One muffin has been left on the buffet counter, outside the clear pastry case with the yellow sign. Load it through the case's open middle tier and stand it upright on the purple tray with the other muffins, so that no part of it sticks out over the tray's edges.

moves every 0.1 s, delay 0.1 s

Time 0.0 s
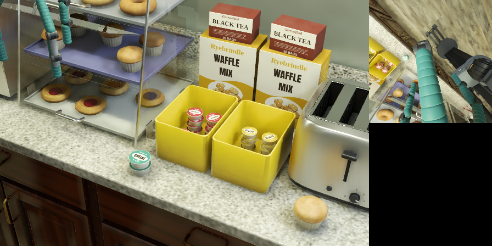C537 R435621466500600500454500411128e386578462

hold
B505500500
B518500500
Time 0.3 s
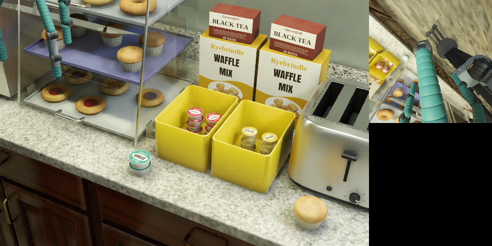C537 R436621466500600500454500411128e386578462

B534500500
B545500500
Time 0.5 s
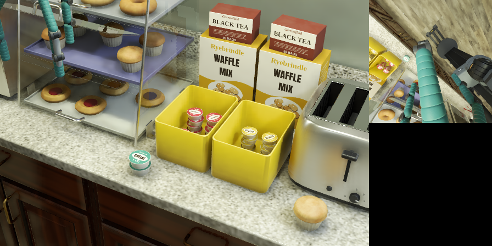C537 R441620463501600500454500411128e392578459

B547500500
B540499500
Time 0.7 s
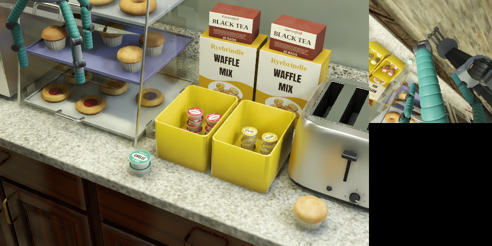C537 R452621457500600500454500411128e402578454

B527499500
hold
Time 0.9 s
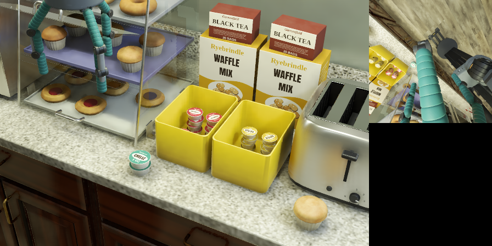C537 R458621454499600500454500411128e408578451

hold
hold
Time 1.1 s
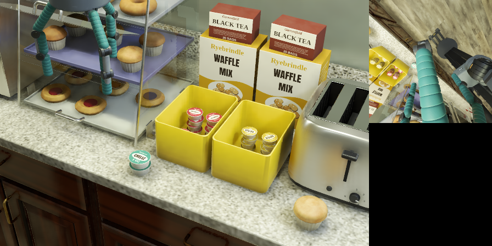C537 R458621454500600500454500411128e408578450

hold
hold
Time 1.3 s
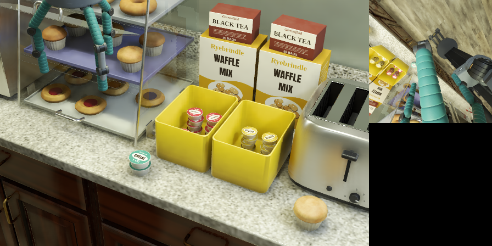C537 R457621455500600500454500411128e407578451

hold
hold
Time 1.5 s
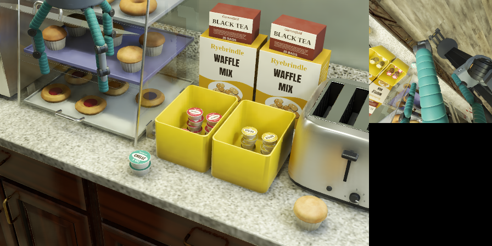C537 R457621454500600500454500411128e407578451

hold
hold
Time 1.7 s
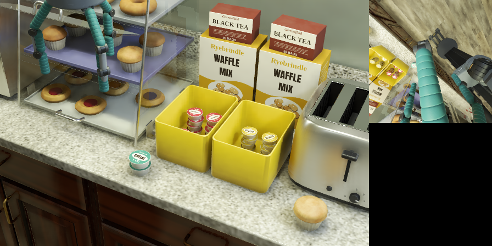C537 R457621454500600500454500411128e407578451

hold
R500501500
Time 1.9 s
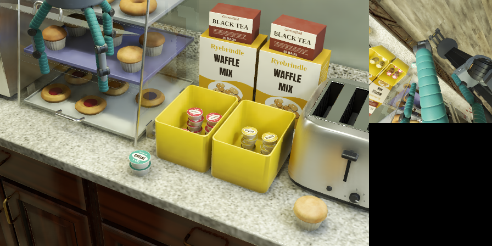C537 R457621454500600500454500411128e407578451

R500505500e500505500
R500512500e501513500
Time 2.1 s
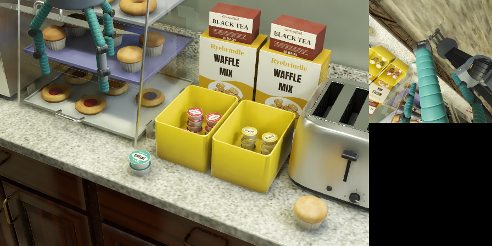C537 R457622454500600500454500411128e407579451

R500520500e499519500
R500526500e496520499
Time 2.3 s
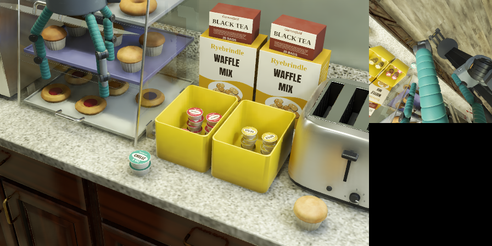C537 R457626454500600500454500411128e407583451

R500526501e496519499
R499521500e499520499
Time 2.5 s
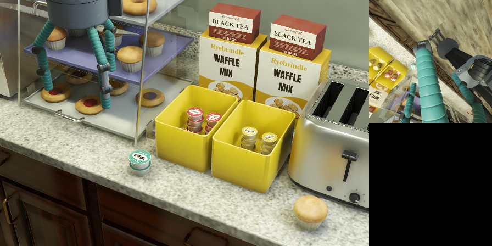C537 R457632454500600500454500411128e406587450

R500519500e500520500
R500520500e500520500
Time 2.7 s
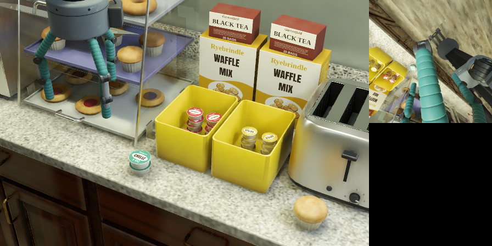C537 R457636454500600500454500411128e406592450

R500520500e500520500
R500515500e503521501
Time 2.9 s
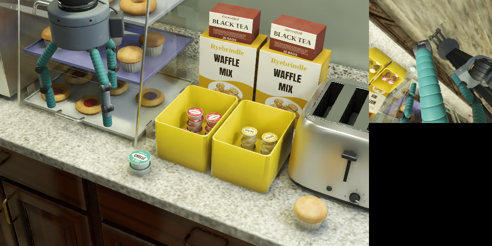C537 R457641454500600500454500411128e406596450

R500507500e505515502
hold
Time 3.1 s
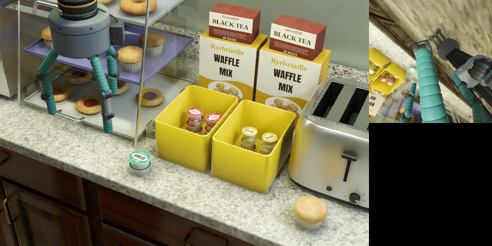C537 R457643454500600500454500411128e407600451

hold
hold
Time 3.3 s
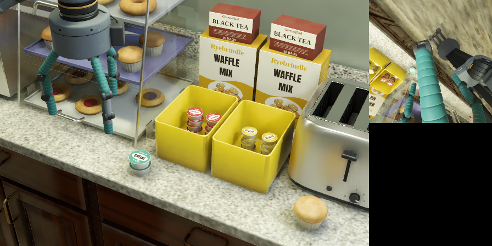C537 R457642454500600500454500411128e407600451

hold
R509507500502502497460
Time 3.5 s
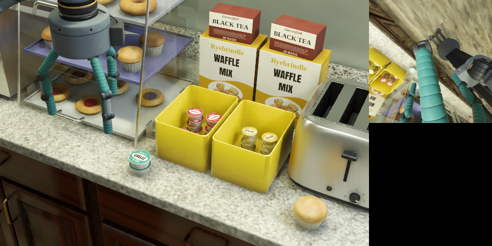C537 R457642454500600500454500411128e407600451

R520514500505504494460
R529520499509505490460
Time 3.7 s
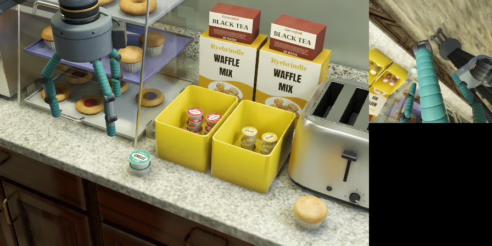C537 R461646454504600503451505413124e407600449

R535523499511506487463
R538523500511508486500
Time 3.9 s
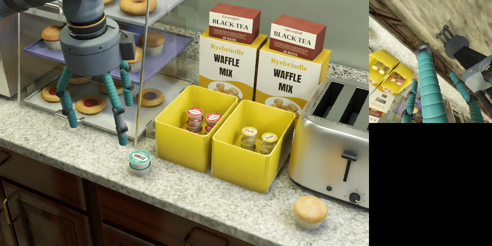C537 R469651454512599511449515416109e405599446

R539523500511508486500
R539524500512508485500
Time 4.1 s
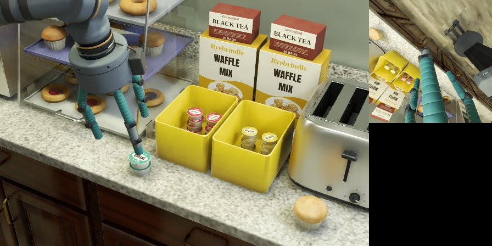C537 R477656455522596518446527421091e404599444

R539524499512508485500
R537522497511508485500
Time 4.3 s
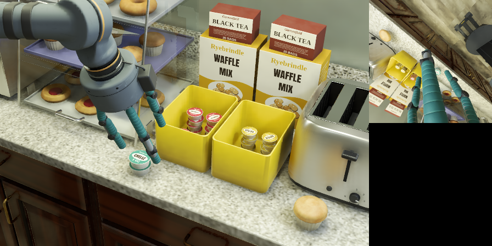C537 R486662455532591525444539427087e403599442

R538523498511507485500
R539524499511507485500
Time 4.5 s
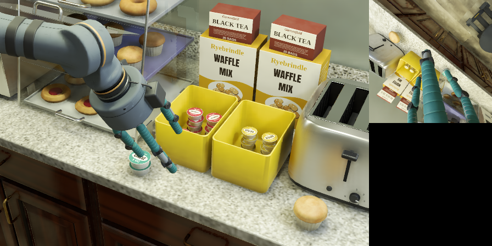C537 R494667455542585530445551433087e404600440

R538523499511508486500
R538523497511508486500
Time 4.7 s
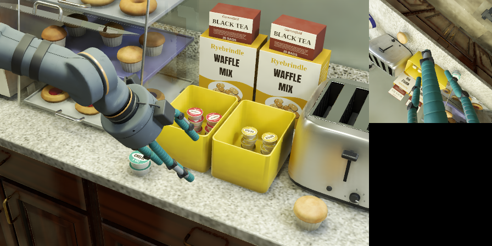C537 R502672455552578535447561441087e407601438

R537523497511508486500
R535522496510508487500
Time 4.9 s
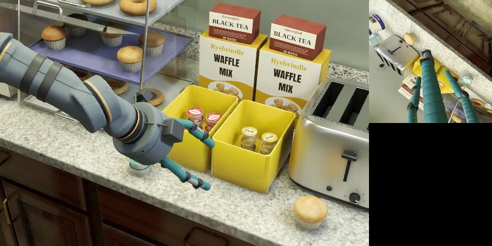C537 R510677455561570538451571450087e411603435

R533522496509508487500
R533521497509507488500
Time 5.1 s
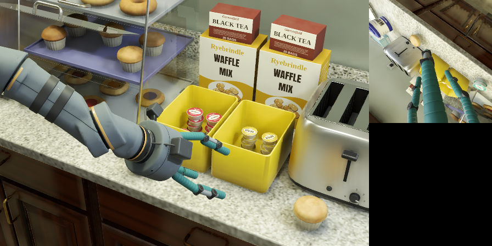C537 R518682455569561539455578458087e416607432

R533522497509507488500
R536523498510507487500
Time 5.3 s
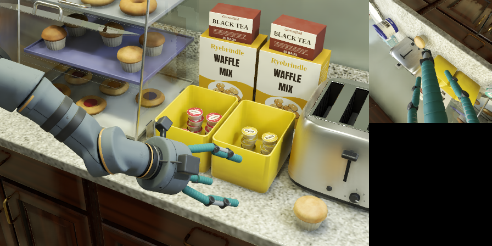C537 R525687455575552540459585466087e423612430

R537525498510508487500
R537527498510508487500
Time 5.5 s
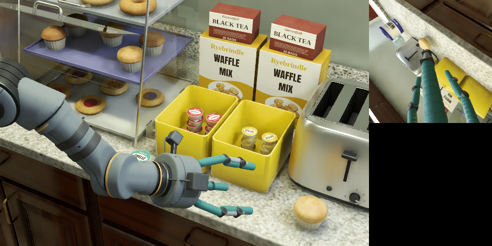C537 R533693454582542540466590475087e431620429

R536528499510508487500e534550500
R532527500509507488500
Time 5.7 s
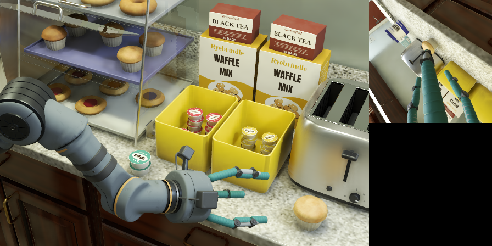C537 R541699455587532538473595484087e438631429

R525524501507506490500
R519520503505505493500
